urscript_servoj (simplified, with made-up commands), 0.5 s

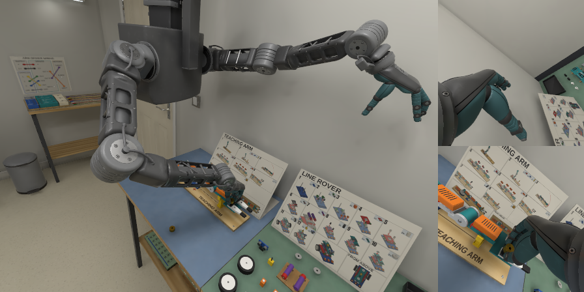R joints 47 40 -91 98 66 -32 -23, 394 -45 971, 1 2 -100, 19 98 2, 16, tips 16 31 125, 24 62 125, 6 62 125, -11 43 56. L joints 95 -7 -63 27 34 -73 28, 790 54 1452, 14 25 -96, -99 2 -14, 96, tips 15 12 123, 21 -106 124, 4 -106 125, -13 -107 122. Torso joints 624. Base. Camera 633 -673 1591, -41 78 -47, 85 51 10
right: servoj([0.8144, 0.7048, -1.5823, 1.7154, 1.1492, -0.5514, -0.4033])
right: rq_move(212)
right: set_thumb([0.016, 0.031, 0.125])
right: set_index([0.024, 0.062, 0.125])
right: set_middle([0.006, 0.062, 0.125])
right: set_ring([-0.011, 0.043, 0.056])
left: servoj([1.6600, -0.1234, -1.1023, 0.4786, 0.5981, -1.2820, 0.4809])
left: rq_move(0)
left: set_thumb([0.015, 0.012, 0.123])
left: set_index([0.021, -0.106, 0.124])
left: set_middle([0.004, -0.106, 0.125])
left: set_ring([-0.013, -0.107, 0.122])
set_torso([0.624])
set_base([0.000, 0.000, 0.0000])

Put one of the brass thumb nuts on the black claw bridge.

right: servoj([0.4248, 0.6628, -1.2476, 1.8648, 0.2655, -0.8273, 0.6150])
right: rq_move(252)
right: set_thumb([0.017, 0.045, 0.121])
right: set_index([0.023, 0.055, 0.123])
right: set_middle([0.006, 0.056, 0.122])
left: servoj([1.6586, -0.1201, -1.1026, 0.4849, 0.5979, -1.2849, 0.4818])
set_base([0.000, 0.000, -0.0001])
